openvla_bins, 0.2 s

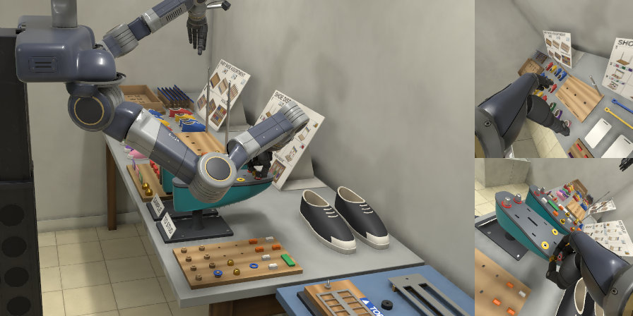R 52 51 1593, -9 93 37, -49 -36 79, 5, tips 18 33 106, 18 60 108, 7 45 62, -10 42 56, -22 41 51. L -133 -399 2075, -6 94 33, -1 33 -94, 96, tips 15 12 123, 21 -106 124, 4 -106 125, -13 -107 122, -28 -104 102. Base. Camera 753, 6 -94 -33

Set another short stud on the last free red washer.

134 120 151 128 129 127 0 128 128 128 128 128 128 128 128 128 128 128 128 128 128 128 128 128 128 128 128 128 255 128 128 128 128 128 128 128 128 128 128 128 128 128 128 128 128 128 128
